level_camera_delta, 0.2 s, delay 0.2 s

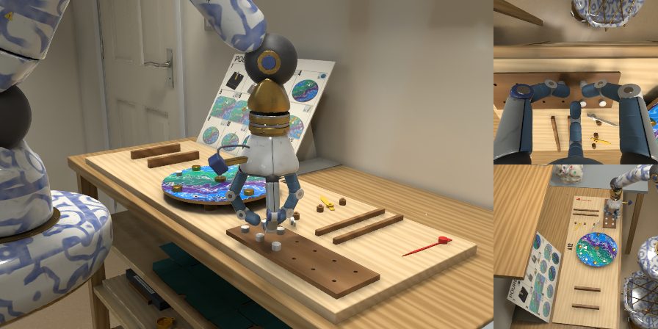R 29 301 699, -2 100 1, -11 -1 99, 21, tips 0 -18 133, 16 9 133, -16 9 132. Base. Camera 355, 0 28 96, 100 1 0

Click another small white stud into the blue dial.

R513527478499500499499i500500500m500500500 B500500500
